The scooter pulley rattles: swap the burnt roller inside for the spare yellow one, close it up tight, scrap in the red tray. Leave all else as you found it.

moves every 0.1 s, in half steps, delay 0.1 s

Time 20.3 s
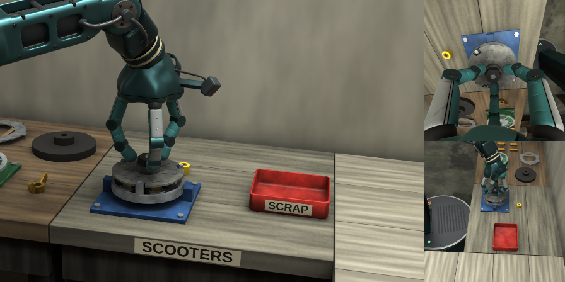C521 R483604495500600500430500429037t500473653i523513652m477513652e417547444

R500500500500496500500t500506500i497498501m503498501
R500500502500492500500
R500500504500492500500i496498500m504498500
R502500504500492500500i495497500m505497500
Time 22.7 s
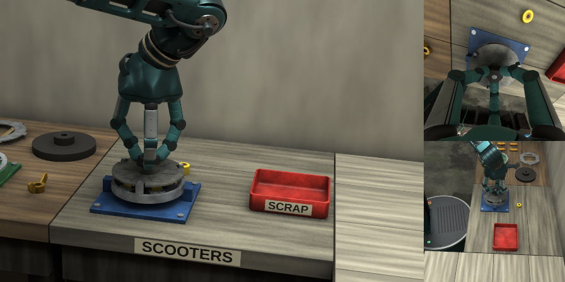C521 R483604496500600500592500461022t500481652i517510651m483510652e448519458

R502496498498510500500t500499500i500500501m500500501
R502496498498510500500i501500500m499501500
R502498500500510500500t500499499i501501499m499501499
R500500500500510500500t500499499i502501499m498501499
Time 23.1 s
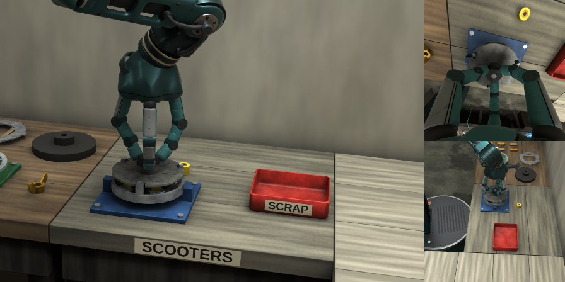C521 R483603496500600500589500455027t500478652i518511653m481511653e446521457

R500500498500514500500t500497499i503502499m497502499
R498502498500522500500t500497500i503502500m497502500
R498502500500534500500m498501500
R500500500500550498500i502501501
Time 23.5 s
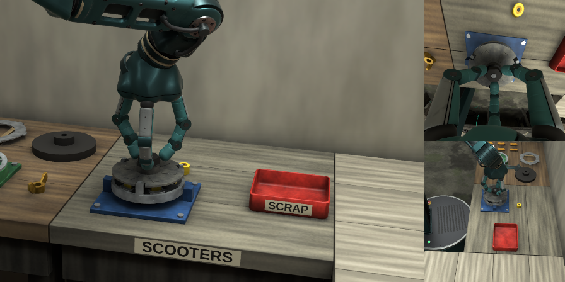C521 R483603496500600500582500443033t500475652i521512651m478513652e444525455

R500500500494578496500t500498501i502501501m499501501
R498502500488604492500
R496500502486616493500
R498500504486612497500
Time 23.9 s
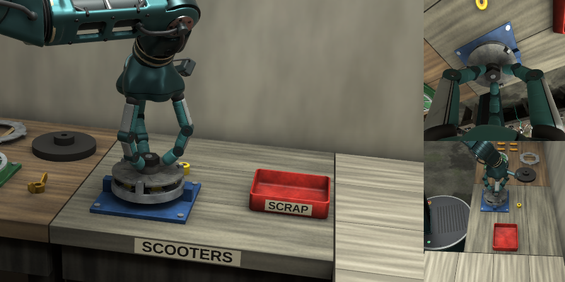C521 R484603496502600493534493406036t500473653i523513652m477513652e434536450

R500500504492570498500
R500500502498526498500
hold
hold
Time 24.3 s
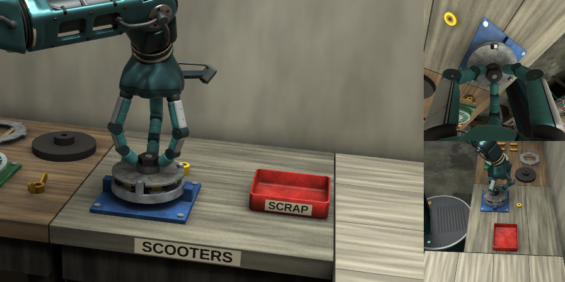C521 R484603496499599488492488401037t500473653i523513652m477513653e428541449

hold
hold
R498500500
R498500498
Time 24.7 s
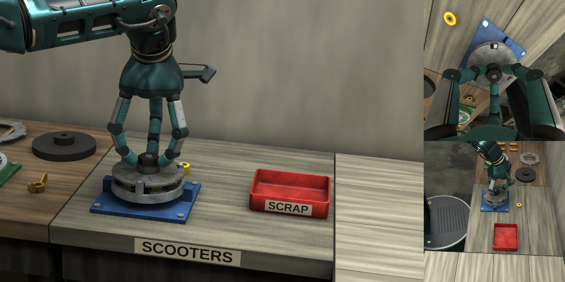C521 R483603496500599488492488401037t500473653i523513652m477513653e427541449

hold
hold
R500500500
hold
R500500500500498500500t500506500i495497500m505497500
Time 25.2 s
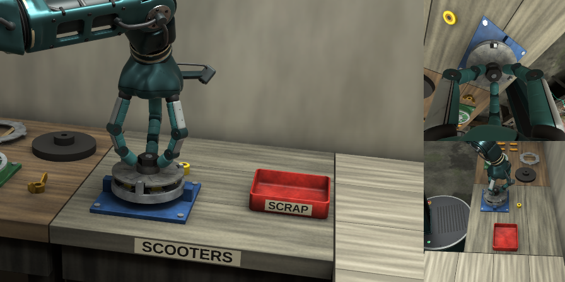C521 R483603496500599488492488401037t500473653i523513652m477513653e427541449

R500500502500494500500t500511500i491495500m510494500
R500500502500492500500t500504498i495497498m505497498
R498502500500490500500t500509496i489494495m511493495
R498502500500466500500t500513493i484490490m517490489
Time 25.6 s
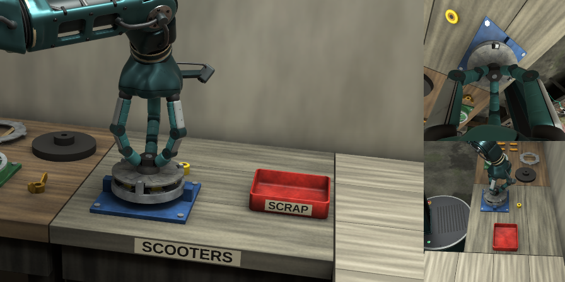C521 R483603496500599488496488401026t500478652i518511652m481511653e427541449

R498500500498424500500t500512495i485491492m515491492
R498500500498394500500t500509496i488493494m511493494
R498500498500384502500
R498500498500382502500t500508497
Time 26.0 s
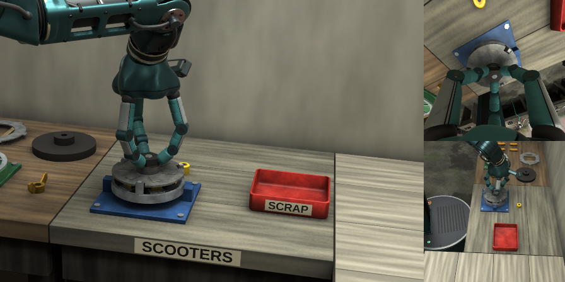C521 R483604496507599489551487415023t500480651i517510651m483510652e432537451

R500498498500380500500t500510496i487492493m513492493
R500498498500380500500t500512495i485491492m515491492
R500500498500382500500t500513494i483490491m517490491
R500500500498382500500
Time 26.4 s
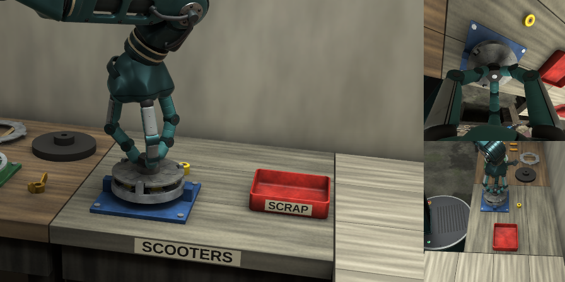C521 R483604496512599499598488485023t500480651i517510651m483510651e440528457

R500498500498382500500t500510496i486491493m514492493
R500498500500380500500t500509497i488493494m512493494
R502500500500380500500t500510496i486492493m514492493
R502500500500380498500t500512494i484490491m516491491
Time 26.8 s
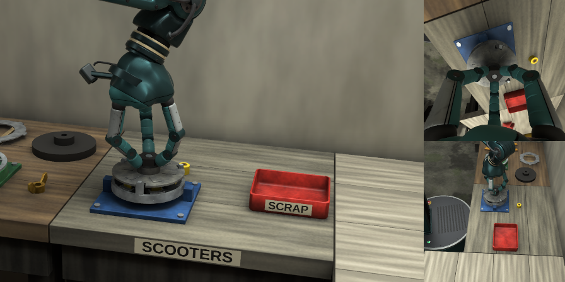C521 R483604496509599509575488565023t500480652i517510652m483510652e443519465

R502500500500382498500t500513494i483490490
R502500500500382500500m516490491
R502500502500382500500
R502500502500380498500
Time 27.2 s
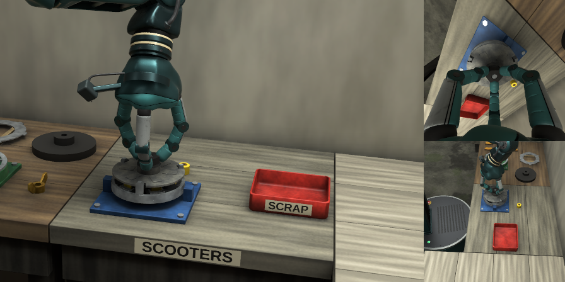C521 R483603496499599512498488599023t500480651i517510651m483510652e436526465

R500500502500380498500
R500500502500380498500
R500500502500382500500
R500500502502382500500
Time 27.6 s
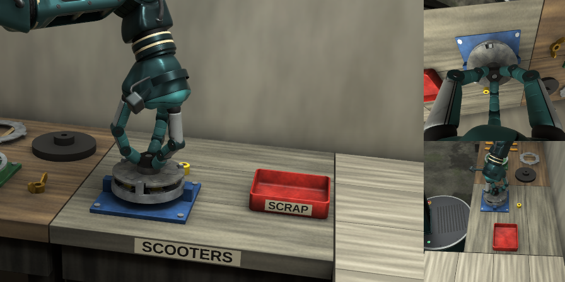C521 R483603496490599507422488562023t500480651i517510651m483510651e428536459

R500500502502382500500
R498500502500382500500
R498500502500382500500
R500500502500406500500
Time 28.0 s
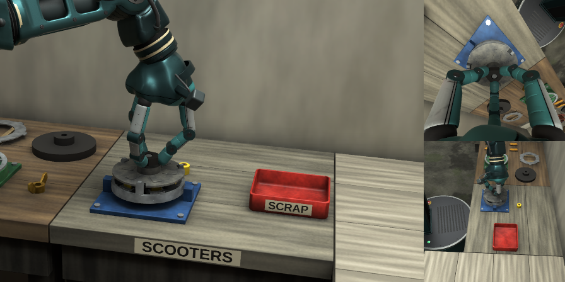C521 R483603496488599497403487481023t500480651i517510651m483510651e423542453

R500500500502454498500
R500500500502488500500t500510496i486491493m514492493
Rt500508497i489493494m511493494
Ri489493494
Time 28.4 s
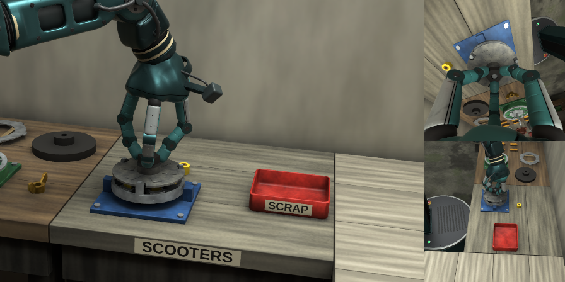C521 R483603496490599494413488451023t500480651i517510651m483510652e422543450

R500500500500502500500t500504498i494496497m506497497
R500500500500506500500t500501500i499500500m501500500
R500500500500508500500t500499500i501500500m499500500
R500500500498510500500t500498500i501501500m499501500
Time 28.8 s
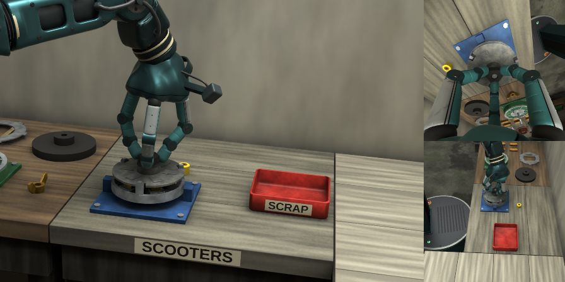C521 R483603496489599495412488454025t500479652i518511652m482511652e422543450

R500500500498534500500i501501500m499501500
R498500498500576502500t500497500i502501500m498501500
R500500498500606502500i502501500m498501500
R500502498500616502500i502501499
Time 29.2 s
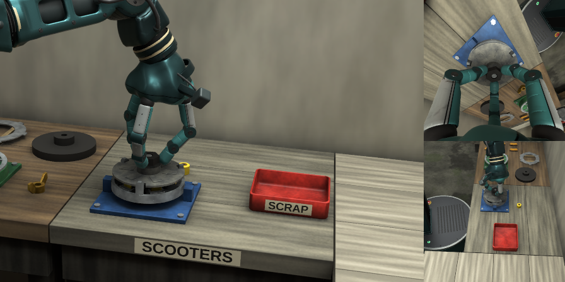C521 R483603496487599499401487490031t500476652i520512652m480512652e422542452

R500500500500616502500t500500499
R500500500500618502500m499501500
R500498500500618500500t500499500i501500501
R498500500500618500500i501501501m498501500
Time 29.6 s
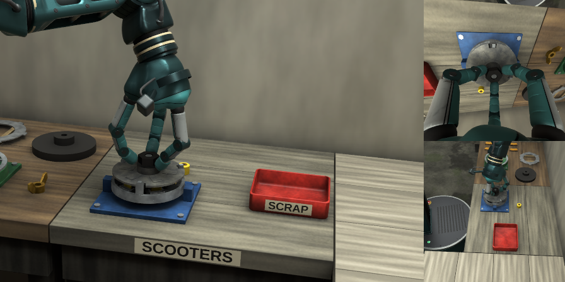C521 R483603496489599510428485568033t500475651i522513651m479512652e427537458

R498500500500616500500t500498501
R498500500500616500500
R500498500500618502500i501501500
R500498498500618502500
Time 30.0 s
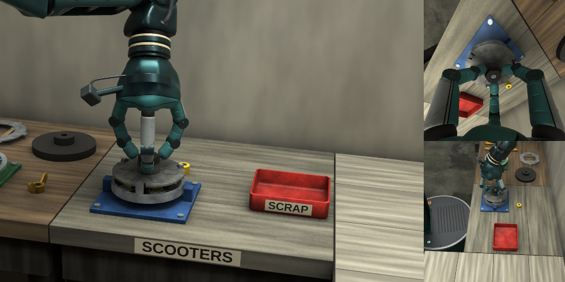C521 R483604496501599515505485599036t500473652i523513652m477513652e433530463

R500498500500618500500
R498500500500616500500
R500500500500618502500
R500500500500618502500m499500500
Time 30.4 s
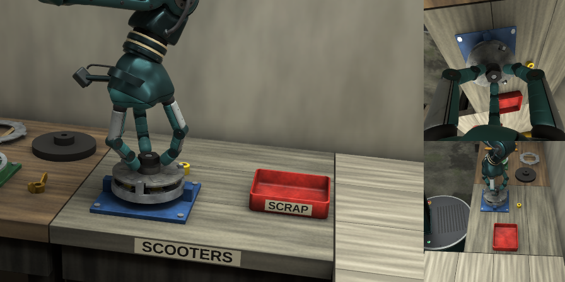C521 R483603496512599509578485561037t500473652i524514652m477513652e440523464

R500498500500618500500
R500500500500616500500
R500500500500616500500
R500500502500618500500
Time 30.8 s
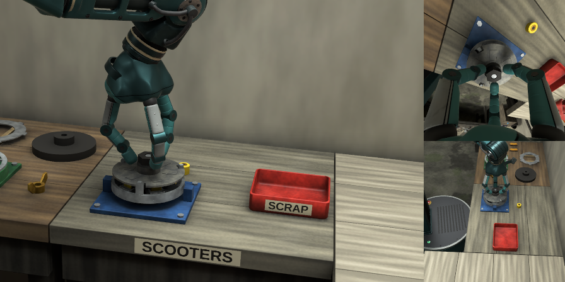C521 R483603496514599497597485480037t500473652i524514652m476514652e440527459

R500500502502618500500
R500500500502618500500
R500502498500616500500
R500502500500616500500
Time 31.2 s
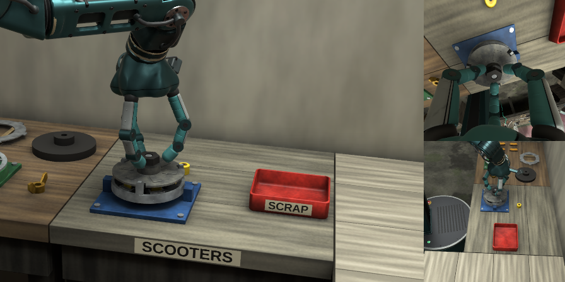C521 R483603496507599487547486413037t500473652i524514652m476514652e433535453

R500500502502590500500
R500500500502546500500
R500500500
hold
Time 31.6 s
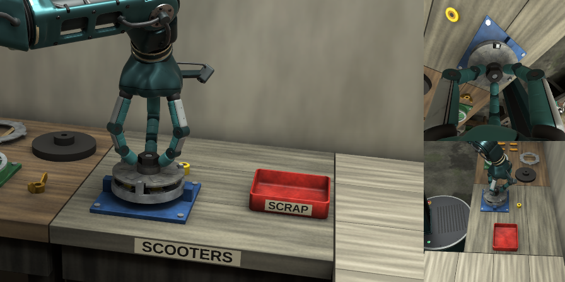C521 R483603496499599486497486401037t500473652i524514652m476514652e428540450

hold
hold
R498500498500496500500t500502500i498499500m502499500
R498500498500492500500t500508500i494496500m507496500
R500498500500490500500t500511500i490494500m510494500
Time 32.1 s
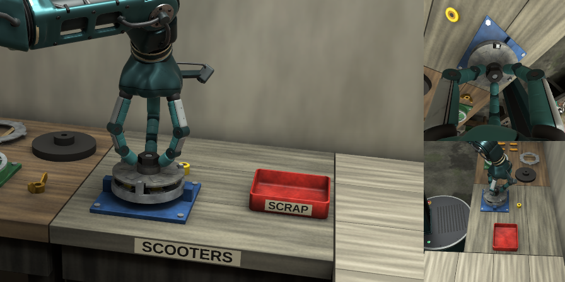C521 R483603496500599486498486401037t500473652i523514652m476514652e428540450

R500498500500484500500t500502499i497498499m503498499
R500500500498448500500t500506497i492495496m508496496
R498500498498406500500t500511494i485492491m514492491
R498500500500386500500t500514493i483490490m516490490
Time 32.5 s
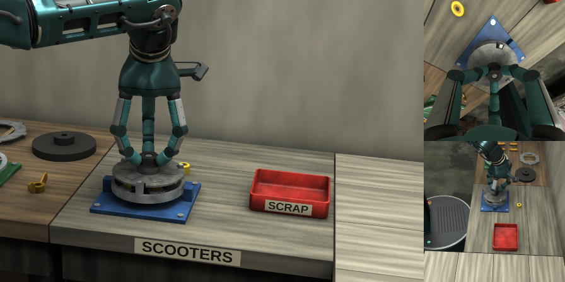C521 R483603496503599486518486403026t500478652i519511652m482511652e430539451

R498498500500384500500i484491491m515491491
R498498498500382500500m515491492
R500498498500382500500
R500498498500382502500
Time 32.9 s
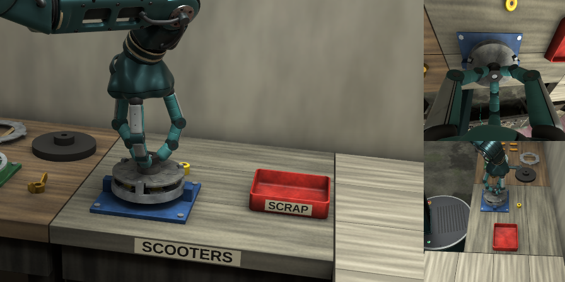C521 R483604496513599493584485449023t500480651i518510651m483510651e436532455

R500498498500384500500
R500496500500384500500
R500496500500382500500
R500498500500382500500
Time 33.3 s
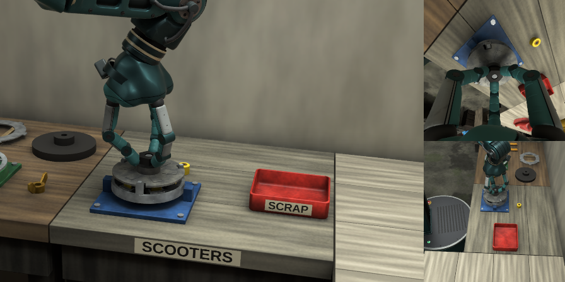C521 R483603496514599505594486530023t500480651i518510651m483510651e441524461

R500498500500382500500
R500498500500384498500
R500498502500384498500
R500498502500382498500
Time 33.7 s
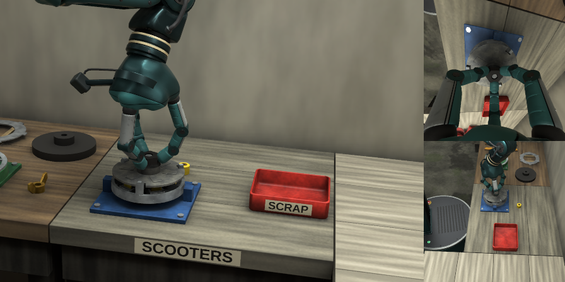C521 R483603496505599514538485591023t500480651i518510651m483510651e438525464

R500498502500382498500
R500498502500382498500
R500498502500382500500
R500498502500382500500
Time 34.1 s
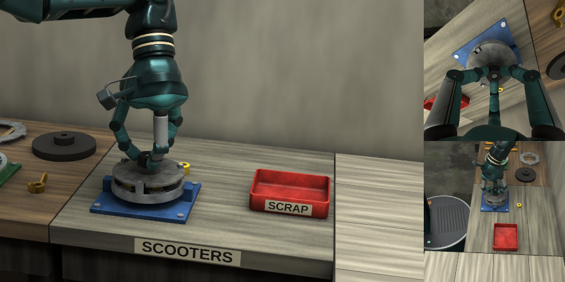C521 R483603496493599512456486589023t500480651i517510651m483510651e431533461

R500498502502382498500
R498498502504382498500i485490492m514490492
R498498502502382500500i485490492m514490492
R498498502502382500500i485490492m514490492
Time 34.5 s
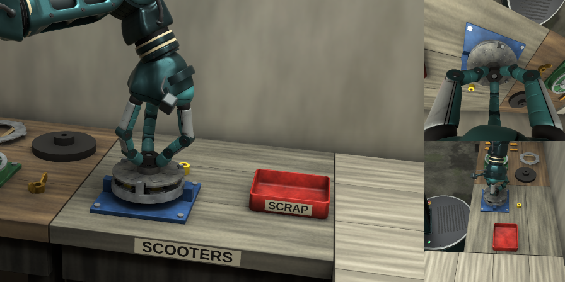C521 R483603496486599503404486524023t500480651i517510651m483510651e425540455

R498498502502390500500i486490492m514490492
R500498502504430500500i486490492m514490492
R500498500504474500500i486490491m514490492
Rt500512495i485490492m514490492
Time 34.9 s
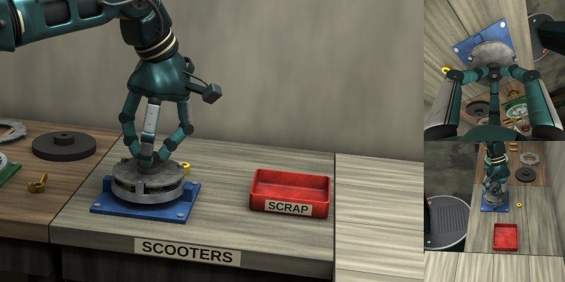C521 R483603496488599492412485455023t500480651i517510651m483510651e423542451

Ri486490492m514490492
Rt500509496i489492494m511492494
R500498500500504500500t500503498i496497498m504497498
R500498500500508500500t500499500i501500500m499500500
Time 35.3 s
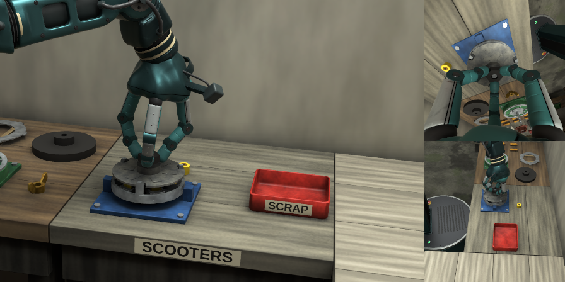C521 R483603496488599493413486453023t500480651i517510651m483510651e423543451

R500498500500510500500t500499500m499501500
R500498500500518500500t500498500i502501500m499501500
R498500500500554500500t500498500i502501500m499501500
R498500498500592500500t500498500m499501500
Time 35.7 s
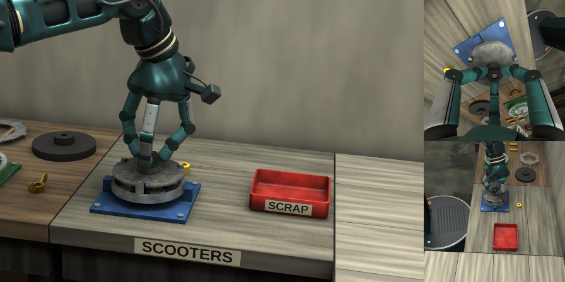C521 R483603496487599495407486465028t500477651i519511652m481511652e423542451

R500500498500612498500
R500500500500618498500
R498500500500620498500m500500499
R500498500498618498500i501500500
